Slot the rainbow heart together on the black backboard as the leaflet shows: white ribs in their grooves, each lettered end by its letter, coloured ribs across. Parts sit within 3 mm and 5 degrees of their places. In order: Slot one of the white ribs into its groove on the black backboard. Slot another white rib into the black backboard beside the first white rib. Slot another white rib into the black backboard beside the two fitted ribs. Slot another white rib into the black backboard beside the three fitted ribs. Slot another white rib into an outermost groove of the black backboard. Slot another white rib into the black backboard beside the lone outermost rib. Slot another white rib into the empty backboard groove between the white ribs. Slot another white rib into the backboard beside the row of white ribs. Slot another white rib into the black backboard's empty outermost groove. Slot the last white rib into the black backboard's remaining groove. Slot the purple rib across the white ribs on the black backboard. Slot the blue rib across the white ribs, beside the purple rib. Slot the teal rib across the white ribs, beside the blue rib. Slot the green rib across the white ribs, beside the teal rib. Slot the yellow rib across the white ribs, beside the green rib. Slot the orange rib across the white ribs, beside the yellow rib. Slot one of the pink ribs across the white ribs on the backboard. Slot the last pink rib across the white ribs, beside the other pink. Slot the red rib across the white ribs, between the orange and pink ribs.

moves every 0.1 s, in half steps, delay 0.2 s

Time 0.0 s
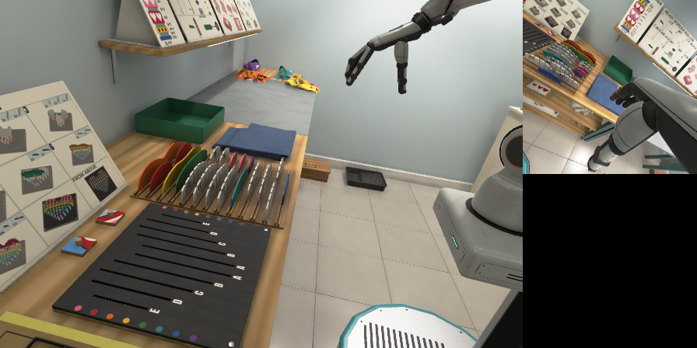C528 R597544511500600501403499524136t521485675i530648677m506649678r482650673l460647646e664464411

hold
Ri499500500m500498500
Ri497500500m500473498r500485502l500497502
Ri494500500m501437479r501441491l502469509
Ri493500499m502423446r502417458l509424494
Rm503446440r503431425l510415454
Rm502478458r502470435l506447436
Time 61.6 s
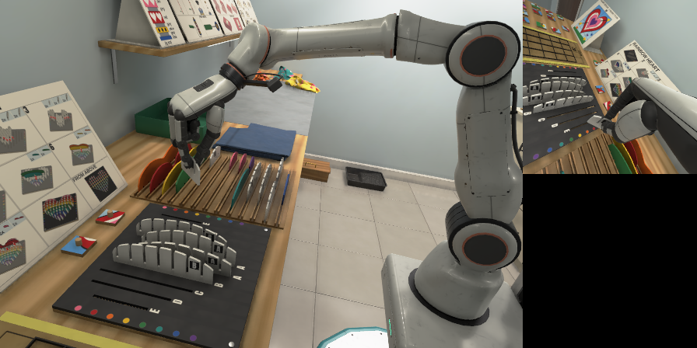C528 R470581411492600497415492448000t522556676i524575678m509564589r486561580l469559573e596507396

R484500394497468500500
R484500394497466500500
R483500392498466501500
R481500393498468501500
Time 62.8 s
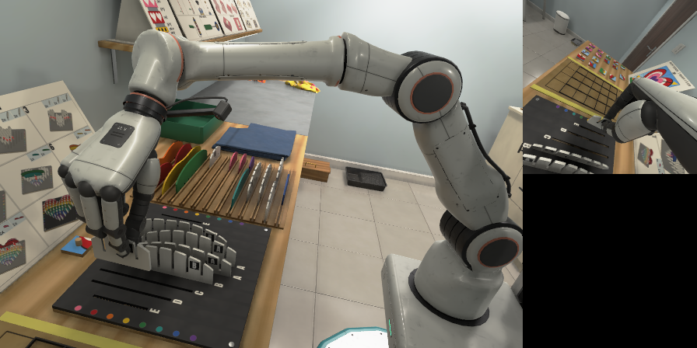C528 R459587344497600493471493404000t522556676i524575678m509564589r486561580l469559573e569522383

R501528502498500501500
R502510503
hold
hold
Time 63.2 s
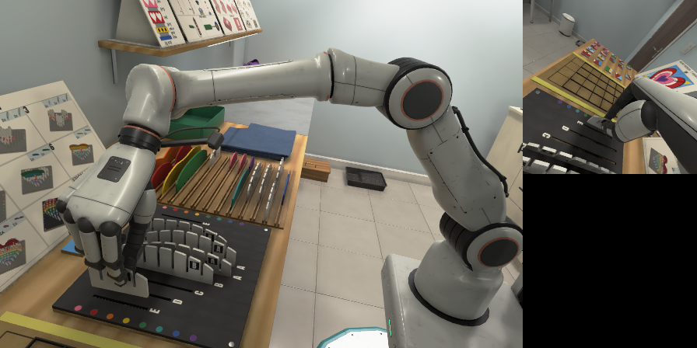C528 R458597342497600492474492404000t522556676i524575678m509564589r486561580l469559573e566524383

hold
Rt503515495i502486495
hold
R502498503
hold
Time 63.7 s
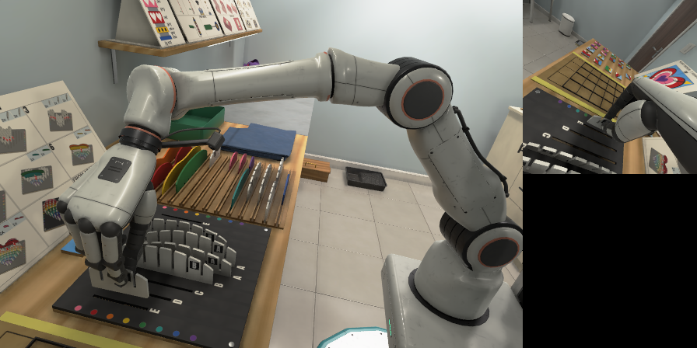C528 R458597342497600492474491404000t522556676i524575678m509564589r486561580l469559573e566524383

hold
R501498502
R501506502
R500516500500502497500
R500520500499502496500
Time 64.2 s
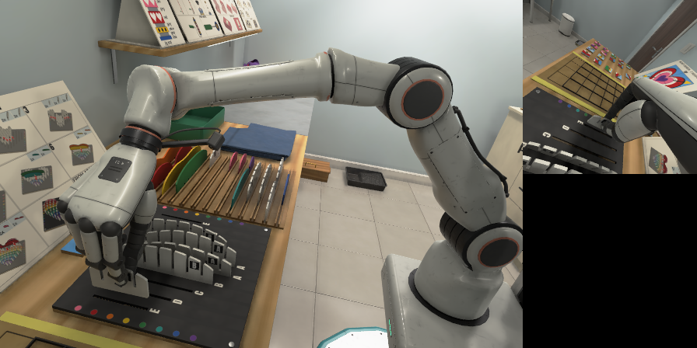C528 R458597343497600492474491404000t522556676i524575678m509564589r486561580l469559573e566524383

R498520501
R500518503499502498500
R501514502
R501506502
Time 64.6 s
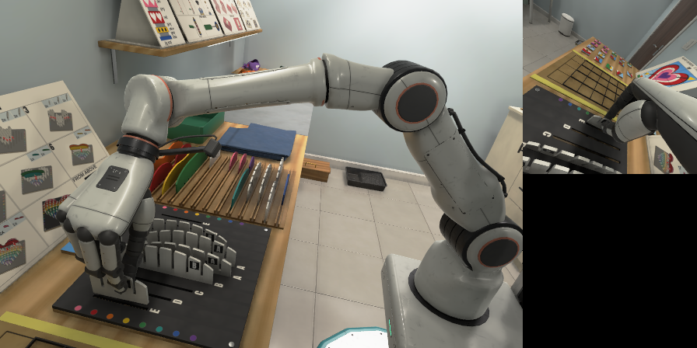C528 R458602343499600492473492404000t522556676i524575678m509564589r486561580l469559573e564526383

R498500501
R500502503501500504500
R504504502500500507500
R507504500500500507500
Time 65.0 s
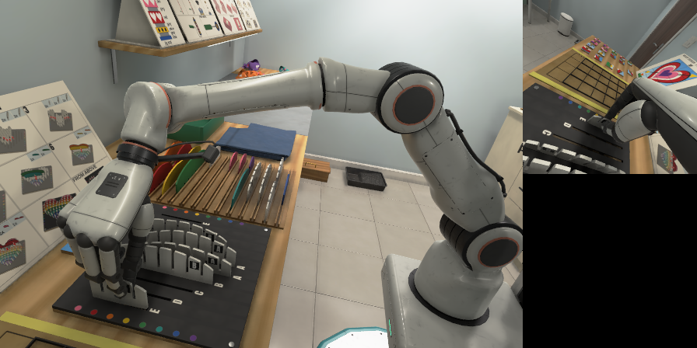C528 R457604343500600491472492404000t522556676i524575678m509564589r486561580l469559573e564527383

R507504500502500506500
R506502501
hold
hold
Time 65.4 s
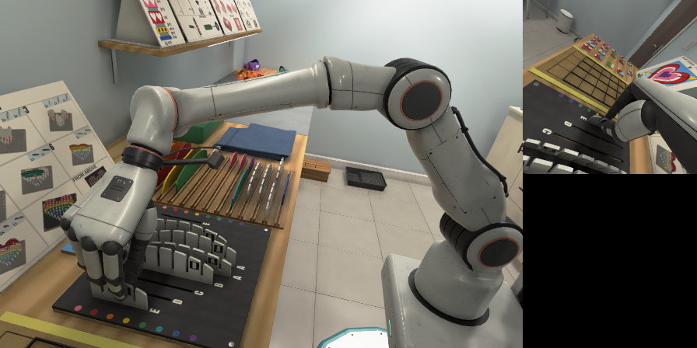C528 R458605343495600492473491404000t522556676i524575678m509564589r486561580l469559573e566524383

hold
Rt502508498i501493498
R503496500t499500500i500499500
Rt500499500i500501500
R501496502t500498500i500501500
R501494502t501498499i500502499
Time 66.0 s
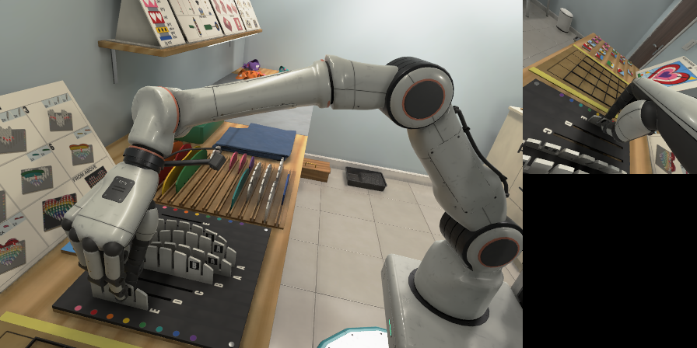C528 R458605343495600492473491404000t522556676i524576679m509564589r486561580l469559573e566524383

R501490502t501498500i500503500
R503486500
R503484500i499503500m500500503r500499502l500499502
Rt499500500m500498509r500500505l500499504
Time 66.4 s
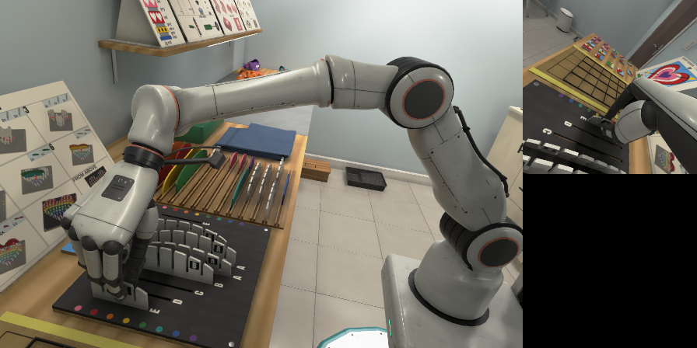C528 R458604343495600493473491404000t522553676i524578678m509564589r486561580l469559573e566524383

Rm500499506r500498505l501497507
R502498503t499500500m500499509r500495506l500499504
Rm500499507r500497506l501497505
Rm500499507r500498505l501498504
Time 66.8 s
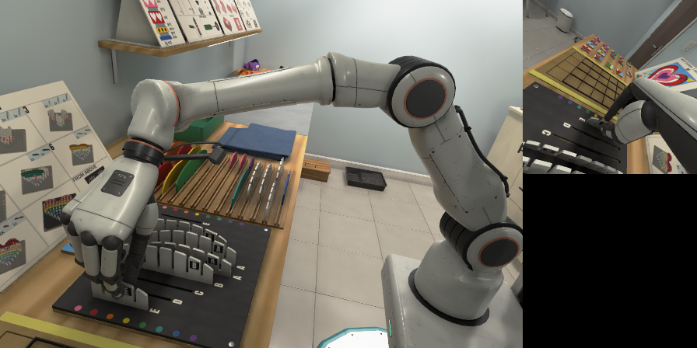C528 R458603342495600493473492404000t522552676i523581678m509563596r486560584l469558577e567524383

R503498500m500500503l501498504
Rm500500502r500500503l501500502
R502498499l500501502
Rr500501502
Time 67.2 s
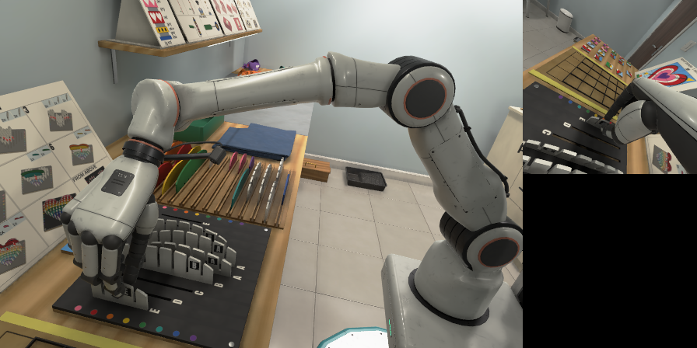C528 R458603343495600493473491404000t521552676i523581678m509562604r486556591l470555583e567524383

R503498500
hold
hold
R501470502
R504442505
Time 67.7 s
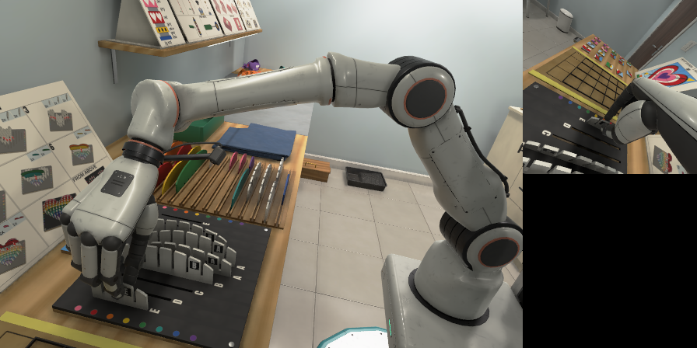C528 R458603342495600493473491404000t521552676i523581678m509562605r486557593l469556585e567524382

R517432522500512500500
R532444541500526500500
R545460556498534501500
R553478565500534500500
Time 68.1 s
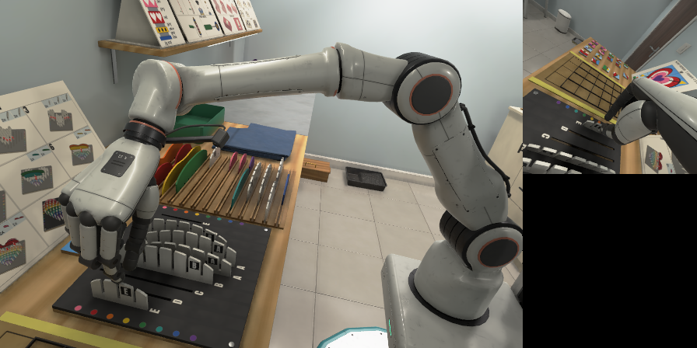C528 R458595343495600493472491405000t521552676i523581678m509562605r486557593l469556585e570521383

R555488571500534500500
R553492573502536499500
R555496571502536499500
R555498571500534497500
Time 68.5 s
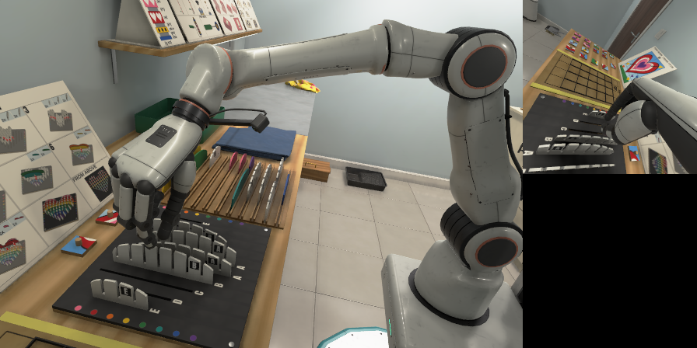C528 R469588358492599493446490417000t521552676i523581678m509562605r486557593l469556585e589509386

R555498571502534499500
R554498570502536499500
R554498570502536499500
R553498573502536499500
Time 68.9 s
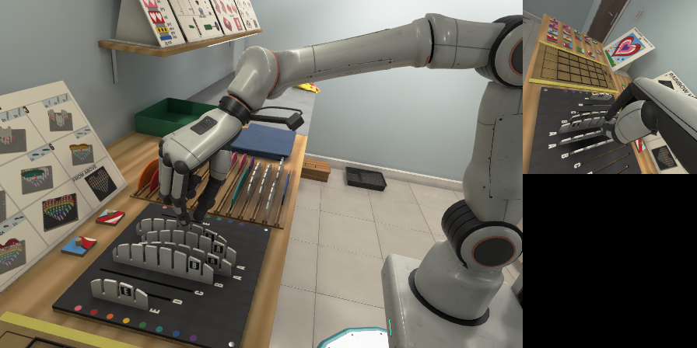C528 R481588374491599495425490435000t521552676i523581678m509562605r486557593l469556585e607503386

R555498571503534498500
R554498570503534498500
R553498573502536499500
R552498571502536499500
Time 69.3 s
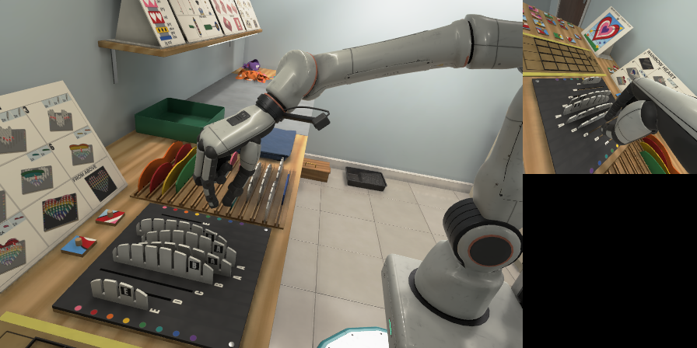C528 R491588388490599496411489455000t521552676i523581678m509562605r486557593l469556585e623501384

R552500571502534496500
R552500571502534496500
R552502574503536498500
R552504571502536499500
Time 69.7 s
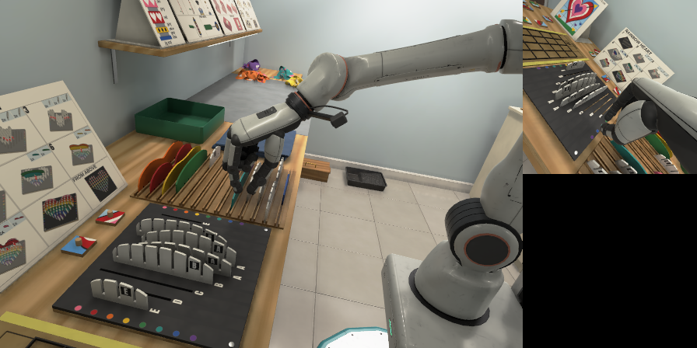C528 R504588405490599498402489484000t521552676i523581678m509562605r486557593l469556585e635502380

R551510569502536499500
R547518565503534498500
R534526547503526498500
R518530527503516498500
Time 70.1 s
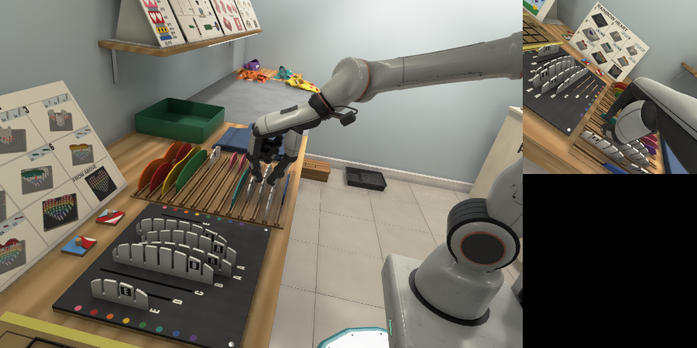C528 R515589421489599500401489512000t521552676i523581678m509562605r486557593l469556585e643504374

R507520512503508498500
hold
hold
hold
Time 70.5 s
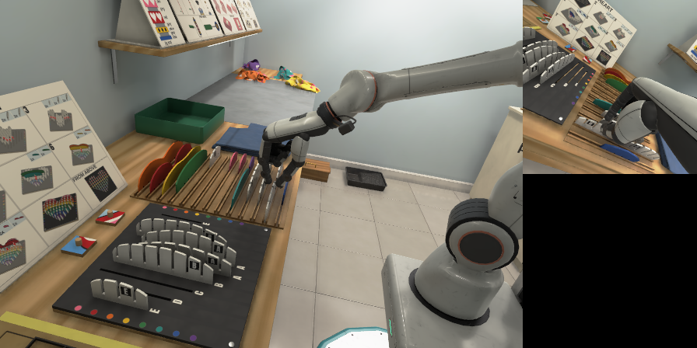C528 R520594428490599502404490526000t521552676i523581678m509562605r486557593l469556585e644504372

R500500500
hold
R500502500
R498502501
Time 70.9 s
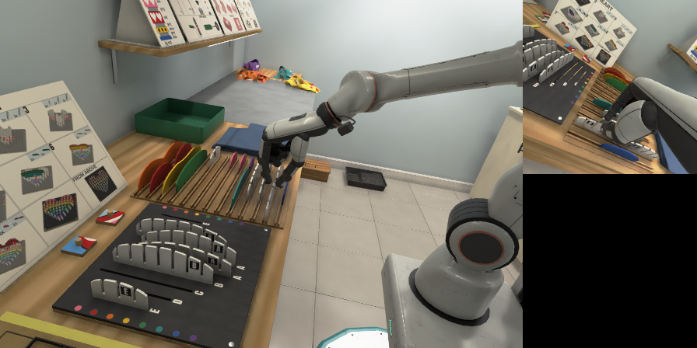C528 R520594428490599503404490526000t521552676i523581678m509562605r486557593l469556585e644504372

hold
hold
hold
R501504502
R501510502499500498500
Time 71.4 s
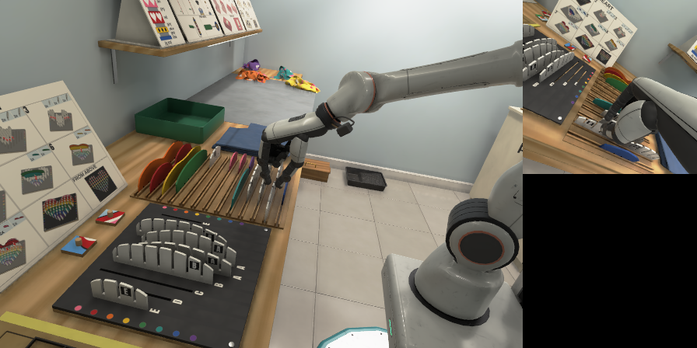C528 R520595428490599503404490525000t521552676i523581678m509562605r486557593l469556585e644504372

R501520502
R501526502
R500528500
R500526500t500502500i500498500
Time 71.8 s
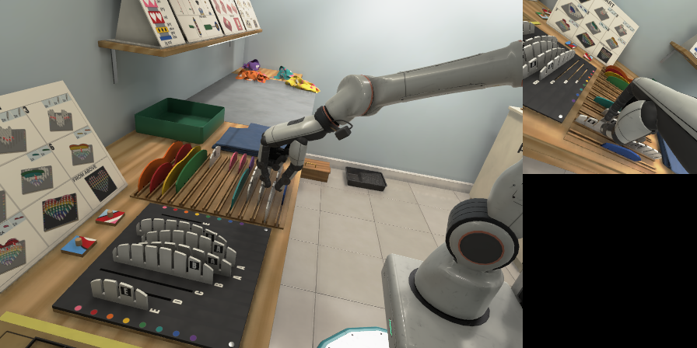C528 R520598428491600502404491525000t521552676i523581678m509562605r486557593l469556585e643504373

R500518500t500504500i500495500
Rt500504500
Rt500504500i501495500
Rt500501499i500497499
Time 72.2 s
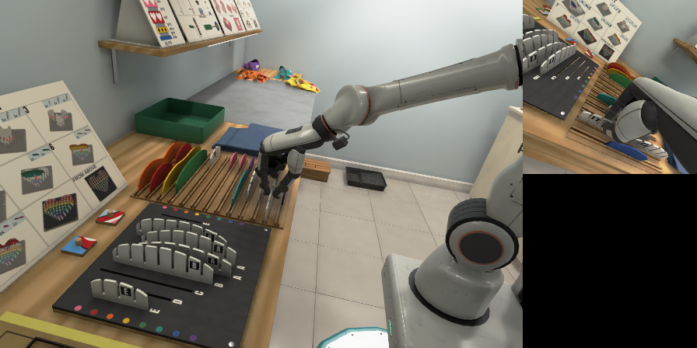C528 R520603428491600502404491526000t521554677i523578678m509562605r486557593l469556585e641503374

Rt500507497i501492497m500500498r500500498l501500498
Rt501513496i502487495m500499495r500500496l501501496
Rt501515495i502487495r500500496
Ri502487495m500500495r500500496l501501496
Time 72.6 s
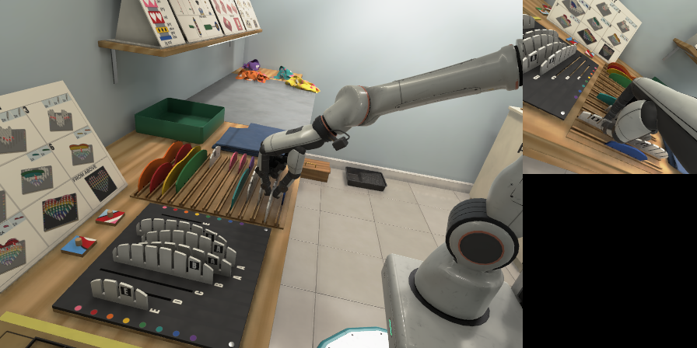C528 R520603428491600502404491526000t521555676i523576678m509562604r486557593l470556584e641503374

Ri502486495m500500495r500500496l501501497
Rr499500496l501501497
R501496502m500500496r499501496l500501497
R501470502t502513496m500500496r500501496l500500497
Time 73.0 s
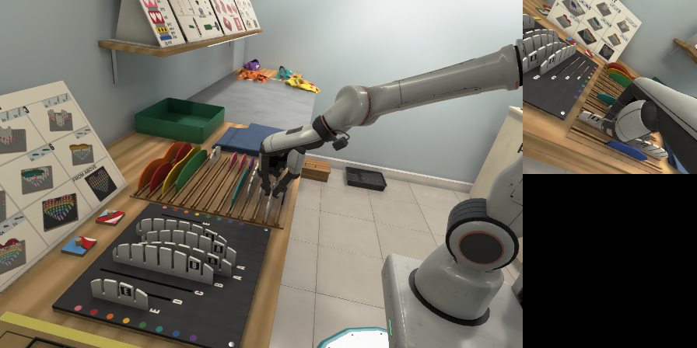C528 R520603428491600502404491526000t521556676i523576678m509561597r486557587l470557579e641503374

R500440500m500500496r500501496l500501497
R499414498500498500500m500501496r500501497l500501497
R495408494500492500500
R479424473500480500500m500502498r499502498l500501498
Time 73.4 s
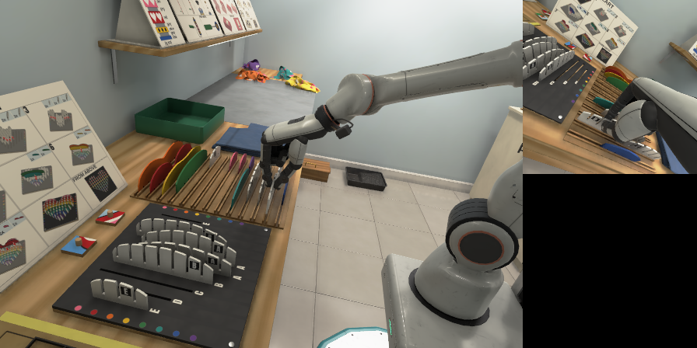C528 R520594428491600502404490525000t521556676i523576678m509561592r486558582l469558575e643504373

R461450452499468498500
R450472438499462498500
R448486432497460500500m500501499r500502499
R446494430497460500500
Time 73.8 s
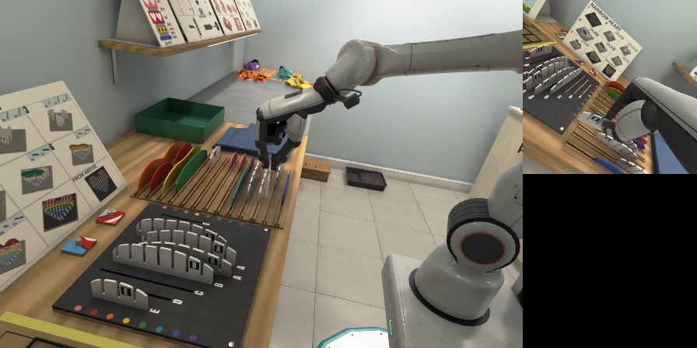C528 R516581422490600502401490512000t521556676i523576678m509563590r486560580l469560573e644504373

R445496429497462502500
R445498429497462502500
R446500430496460501500
R446500430496460501500
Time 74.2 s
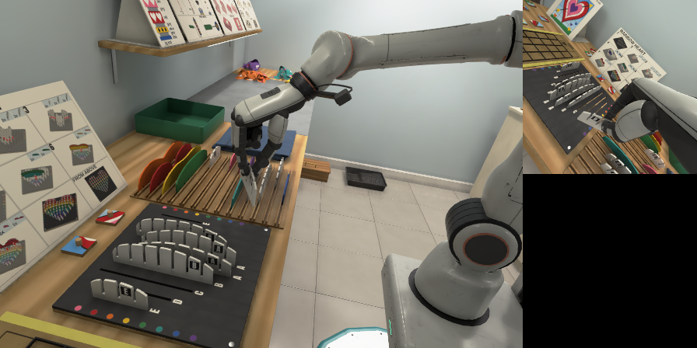C528 R503578405491600499403491479000t521556676i523576678m509564589r486561579l469560572e635502379

R446500430497462502500
R445498429497462502500
R446500430497462502500
R446500430496462501500
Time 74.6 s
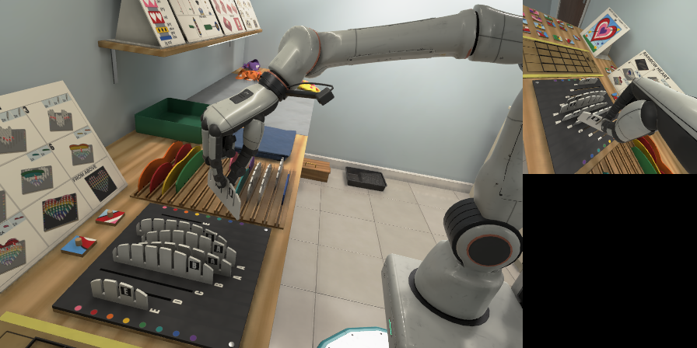C528 R491578390493600497413492452000t521556676i523576678m509564589r486561579l469560572e622501384

R448500429496460501500
R446500430497462502500
R446500430497462502500
R448502429498462501500
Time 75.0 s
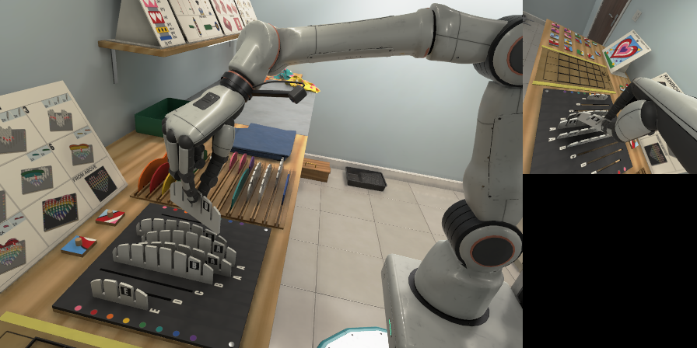C528 R479578375494600495431492428000t521556676i523576678m509564589r486561579l469560572e605504387

R448506429498462501500
R446510430496462501500
R450520435496464501500
R462542451498470501500
